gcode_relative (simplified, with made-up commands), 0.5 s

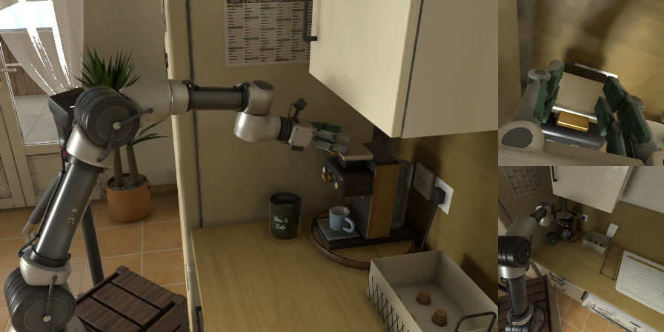R 632 620 343, 67 70 -25, 72 -69 0, 52. Camera 1058 -450 817, -50 75 -44, 83 55 -1

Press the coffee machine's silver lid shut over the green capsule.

G91 G1 X-1.1 Y-2.1 Z-21.7
